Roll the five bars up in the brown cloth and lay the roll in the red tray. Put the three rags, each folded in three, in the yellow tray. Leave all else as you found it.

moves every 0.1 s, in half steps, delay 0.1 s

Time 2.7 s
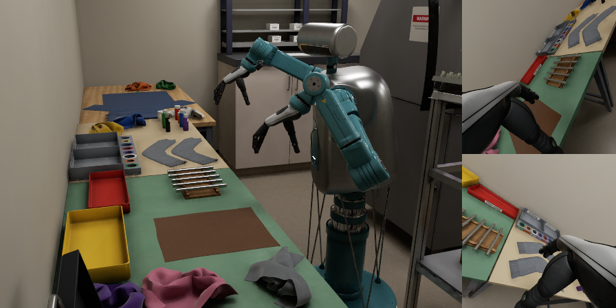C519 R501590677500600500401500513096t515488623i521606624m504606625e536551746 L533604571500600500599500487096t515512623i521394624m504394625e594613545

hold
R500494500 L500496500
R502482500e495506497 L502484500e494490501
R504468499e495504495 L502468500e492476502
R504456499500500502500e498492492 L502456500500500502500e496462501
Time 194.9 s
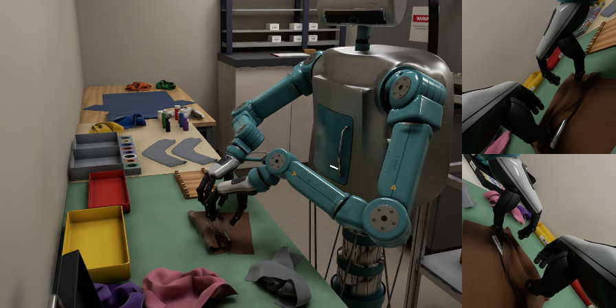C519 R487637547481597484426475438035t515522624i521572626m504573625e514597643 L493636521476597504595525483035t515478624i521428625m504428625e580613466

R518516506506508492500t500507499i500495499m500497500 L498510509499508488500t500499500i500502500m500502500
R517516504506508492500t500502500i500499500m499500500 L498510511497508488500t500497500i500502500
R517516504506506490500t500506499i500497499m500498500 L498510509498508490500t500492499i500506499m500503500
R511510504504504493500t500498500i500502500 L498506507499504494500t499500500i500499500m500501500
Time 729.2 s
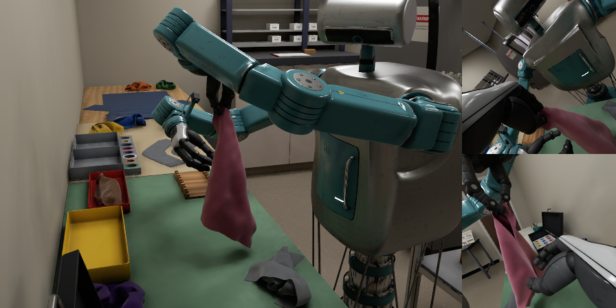C519 R486594514580551467461500408027t515526624i521568625m504568626e500596604 L492560504501599517435513426000t515457622i521447624m505448624e529545451

R520500491
R519504491
R514508497
R508512500
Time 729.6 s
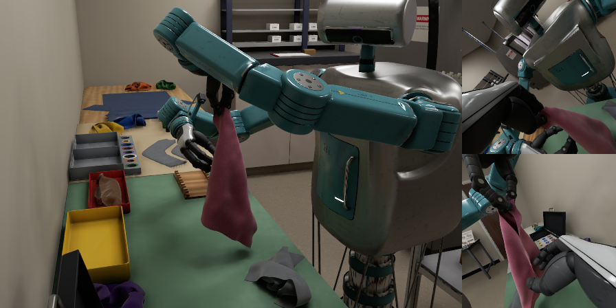C519 R490595512580551467461500408027t515526624i521568625m504568626e501597605 L492560504501599517435513426000t515457622i521447624m505448624e529545451

R504514501
R502516501
R503518503
R503518503
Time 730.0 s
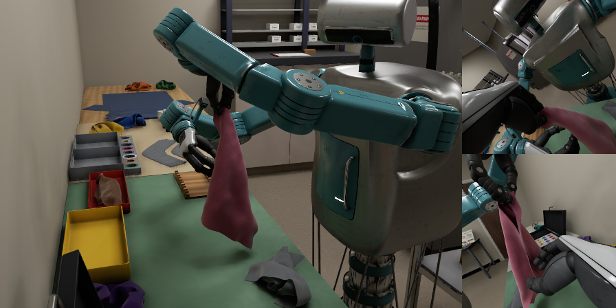C519 R491598513580550467461500408027t515526624i521568625m504568626e502599605 L492560504501599517435513426000t515457622i521447624m505448624e529545451

R501518504
R501518504
R503516503
R503516503
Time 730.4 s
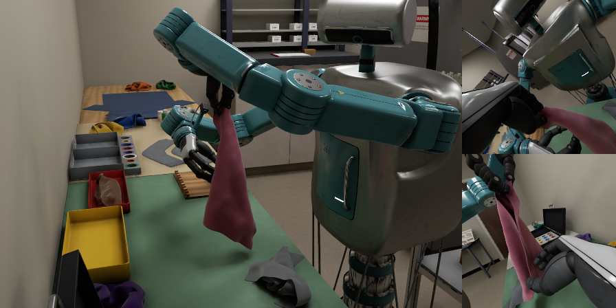C519 R492602514580550467461500408027t515526624i521568625m504568626e504600606 L492560504501599517435513426000t515457622i521447624m505448624e529545451

R503518503
R501518504
R501516504
R503516503
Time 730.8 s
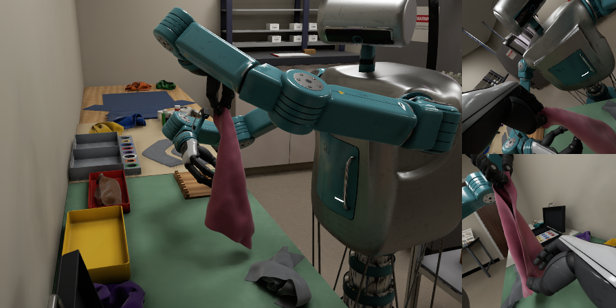C519 R492605514580550467461500408027t515526624i521568625m504568626e505602607 L492560504501599517435513426000t515457622i521447624m505448624e529545451

R502510501
hold
R500500500
hold
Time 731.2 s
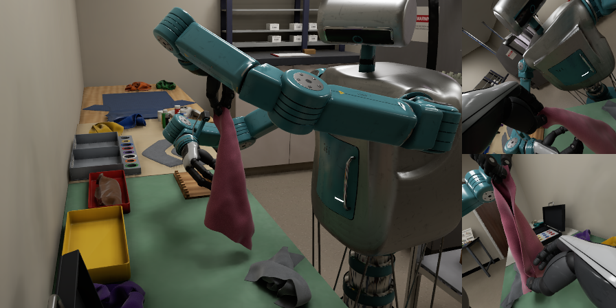C519 R492607515580550467461500408027t515526624i521568625m504568626e506603608 L492560504501599517435513426000t515457622i521447624m505448624e529545451

hold
hold
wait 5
R498500500
R494500501
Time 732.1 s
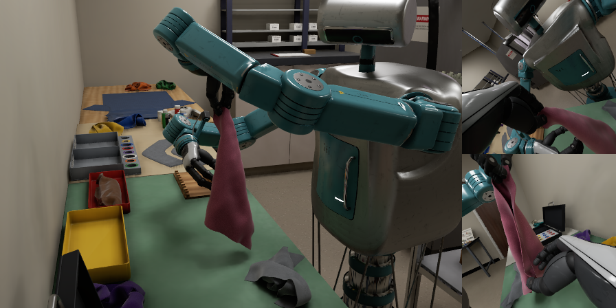C519 R492607515580551467461500408027t515526624i521568625m504568626e506603608 L492560504501599517435513426000t515457622i521447624m505448624e529545451

R489498505
R483498508
R480498509
R478498509
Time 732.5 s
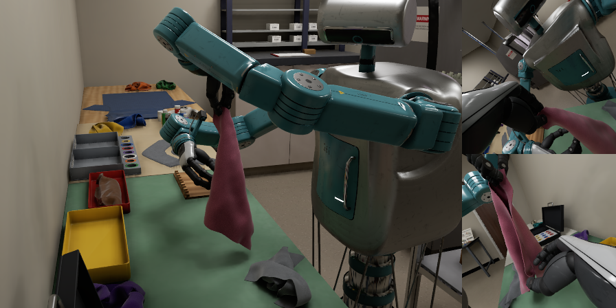C519 R490607516580551467461500408027t515526624i521568625m504568626e505602607 L492560504501599517435513426000t515457622i521447624m505448624e529545451

R478498509
R478498509
R476496510
R476498510
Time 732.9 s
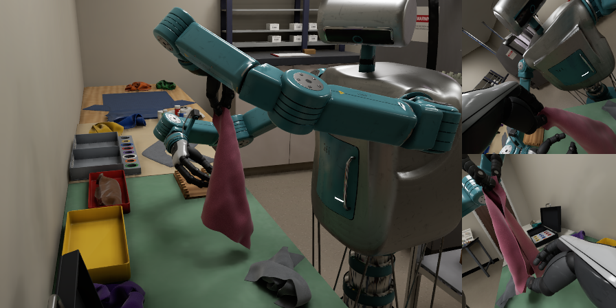C519 R485606518580550467461500408027t515526624i521568625m504568626e504601606 L492560504501599517435513426000t515457622i521447624m505448624e529545451

R478498509
R480498509
R487498505
hold
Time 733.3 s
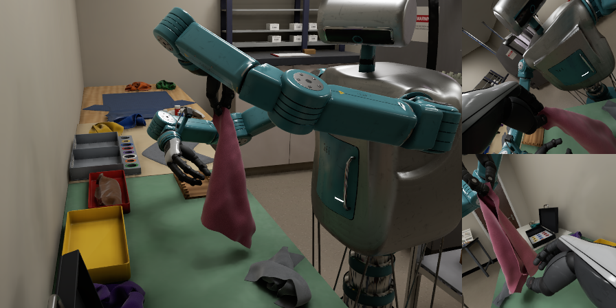C519 R480606520580550467461500408027t515526624i521568625m504568626e502599605 L492560504501599517435513426000t515457622i521447624m505448624e529545451

hold
hold
hold
hold
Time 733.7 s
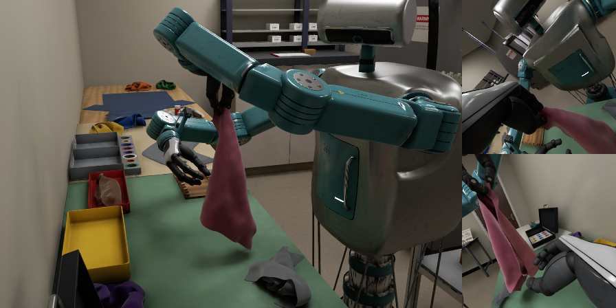C519 R480606520580550467461500408027t515526624i521568625m504568626e502599605 L492560504501599517435513426000t515457622i521447624m505448624e529545451

hold
hold
hold
hold
hold
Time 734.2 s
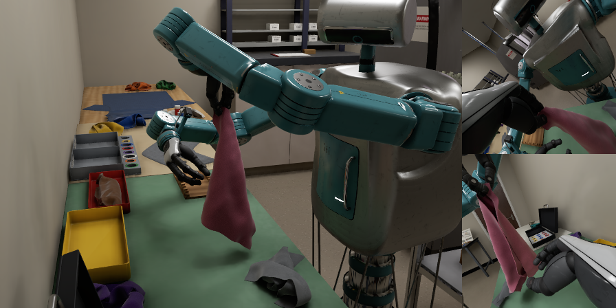C519 R480606520580551467461500408027t515526624i521568625m504568626e502599605 L492560504501599517435513426000t515457622i521447624m505448624e529545451

hold
hold
hold
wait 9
R500500502500504498500
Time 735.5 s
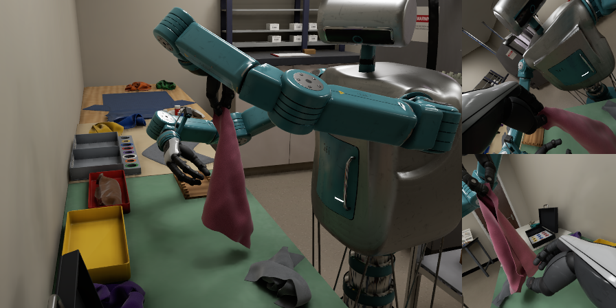C519 R480606520580551467461500408027t515526624i521568625m504568626e502599605 L492560504501599517435513426000t515457622i521447624m505448624e529545451

R503498503498508499500m500499500
R506496507497516497500e515506536
R509494510497524497500
R512494514497530495500i500499500
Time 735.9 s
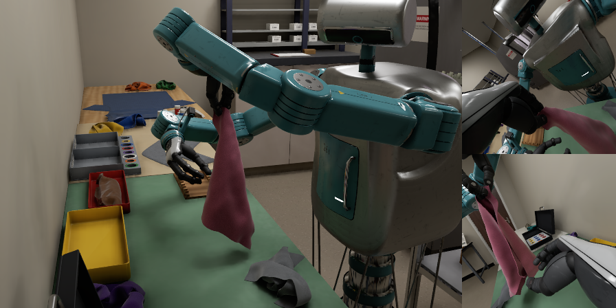C519 R481605521577549459453500412026t515526624i521568625m504567626e504600609 L492561504501599517435513426000t515457622i521447624m505448624e529545451

R514492517495534495500i500499500m500499500
R514490517494534493500t500504499i500497499m500498499
R514492515494534493500t500501500i500499500m500499500
R514492515495534495500t500502500i500498500m500499500
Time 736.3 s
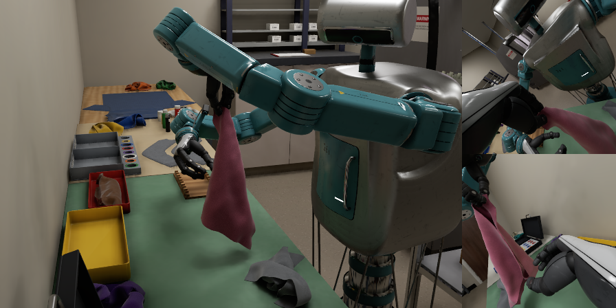C519 R483603523567544440433499426023t515528624i521566625m504566625e512602622 L492560504501599517435513426000t515457622i521447624m505448624e529545451

R515492513497532495500t501505499i500497499m500498499
R510494508497520497500t500499501i500501500m500501500
Rm500501500
hold
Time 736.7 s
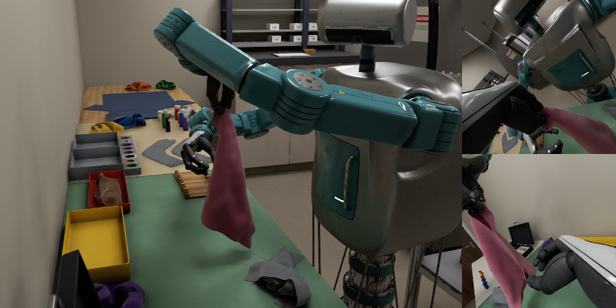C519 R485602525555541427420500440021t515529624i521565625m504566625e519601632 L492560504501599517435513426000t515457622i521447624m505448624e529545451

Rt500499500
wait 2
R502500500
R504502499500498498500
R507502496498496499500
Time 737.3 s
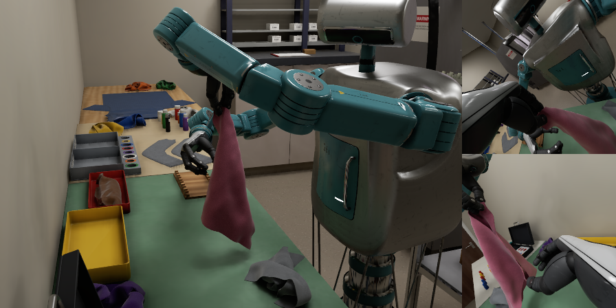C519 R485602525555541427420500439024t515527624i521567625m504566625e519601632 L492560504501599517435513426000t515457622i521447624m505448624e529545451

R511502493498494499500
R514504490498494499500
R516504488497494497500
R516504488
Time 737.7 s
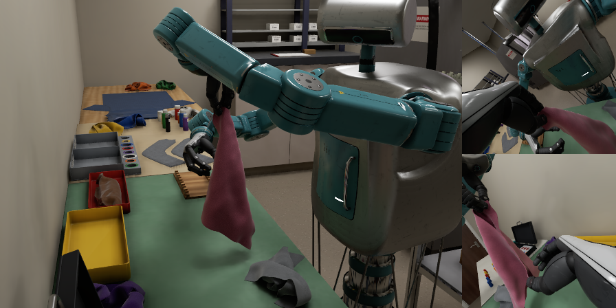C519 R488602524558539429423500437024t515527624i521567625m504566625e519602631 L492560504501599517435513426000t515457622i521447624m505448624e529545451

R514504488500496500500
R514504488
R512506489
R512506489
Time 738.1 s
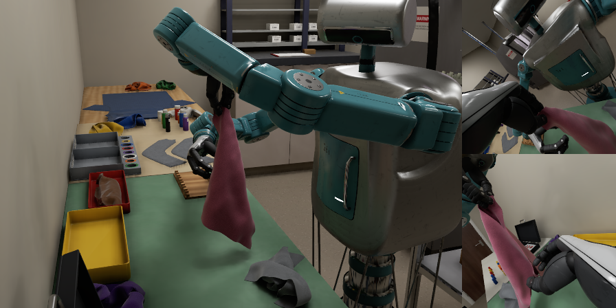C519 R491603521561538430425500434024t515527624i521567625m504566625e519604630 L492560504501599517435513426000t515457622i521447624m505448624e529545451

R509506487
R509506487
R510506489
R507504494500500498500
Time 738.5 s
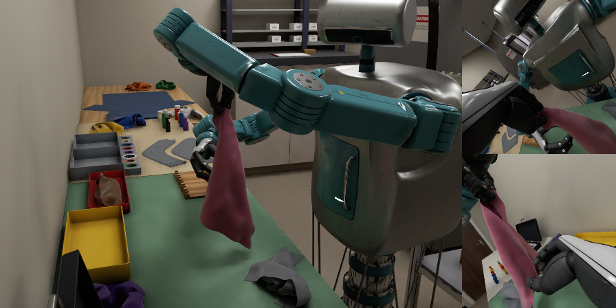C519 R493604519561538430425500434024t515527624i521567625m504566625e519605628 L492560504501599517435513426000t515457622i521447624m505448624e529545451

hold
hold
hold
hold
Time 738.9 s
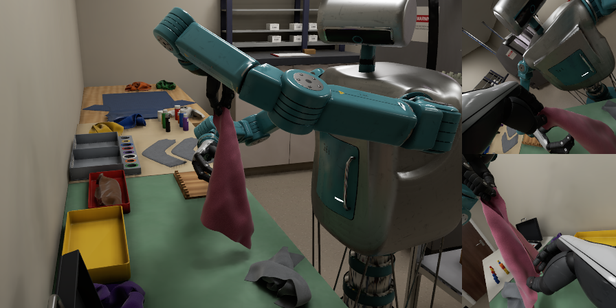C519 R494605518561537430425500434024t515527624i521567625m504566625e519605628 L492560504501599517435513426000t515457622i521447624m505448624e529545451

hold
hold
hold
hold
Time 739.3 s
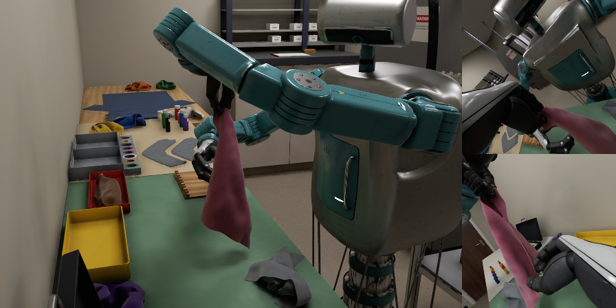C519 R494605518561537430425500434024t515527624i521567625m504566625e519605628 L492560504501599517435513426000t515457622i521447624m505448624e529545451

hold
hold
hold
hold
hold
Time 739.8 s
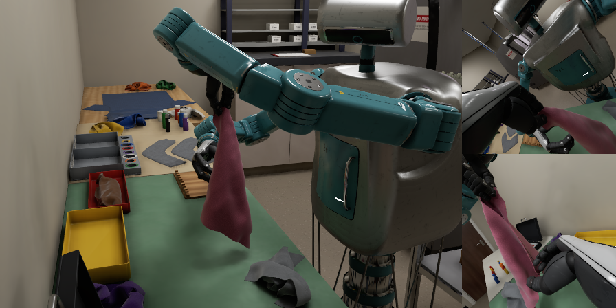C519 R494605518561537430425500434024t515527624i521567625m504566625e519605628 L492560504501599517435513426000t515457622i521447624m505448624e529545451

hold
hold
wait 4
R500500500500502500500
R502500500500506500500
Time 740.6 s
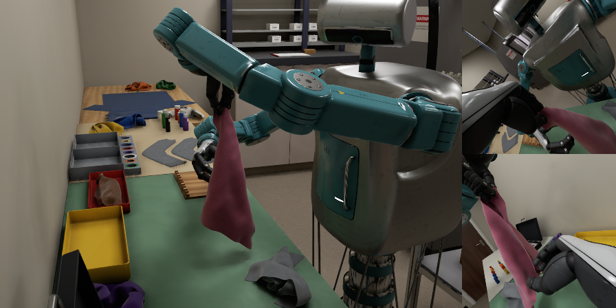C519 R494605518561537430425500434024t515527624i521567625m504566625e519605628 L492560504501599517435513426000t515457622i521447624m505448624e529545451

R504502499500512500500
R504502499500516500500
R506502501500522500500
R508502500500524500500
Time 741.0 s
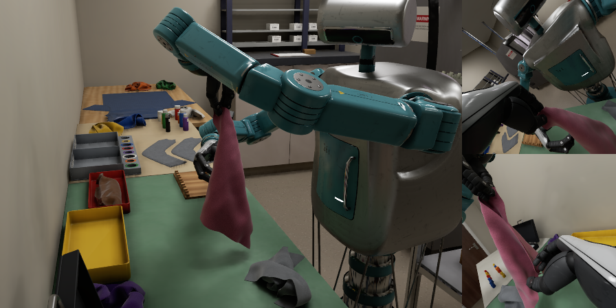C519 R494605517555537426420500440024t515527624i521567625m504566625e520605631 L492560504501599517435513426000t515457622i521447624m505448624e529545451

R508500500500524500500
R508500498500524500500
R508502498500526500500
R508502498500526500500
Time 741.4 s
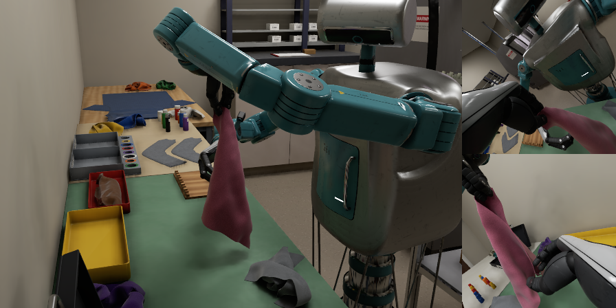C519 R495605517541537417410500456024t515527624i521567625m504566625e524605634 L492560504501599517435513426000t515457622i521447624m505448624e529545451

R508500498500526500500
R508500498500526500500
R508502498500526502500
R508502498500526502500
